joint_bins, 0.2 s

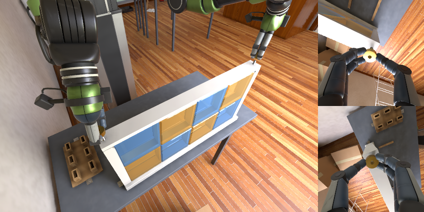R joints -4 18 98 -17 -82 -165, 606 -233 380, -8 -10 -99, -96 29 5, 19, tips 0 -18 144, 12 18 147, -12 18 146. L joints 12 27 84 -38 -109 -95, 601 391 379, 6 -5 -100, -33 94 -7, 19, tips 0 18 143, 12 -19 146, -12 -17 146. Torso joints 835. Base. Camera 875 -213 706, -58 34 -74, 53 85 -3

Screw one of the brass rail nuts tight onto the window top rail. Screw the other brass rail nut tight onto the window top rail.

128 127 125 128 131 129 9 128 128 128 128 128 128 128 128 128 128 127 125 129 131 130 8 128 128 128 128 128 128 128 128 127 128 128 128 128
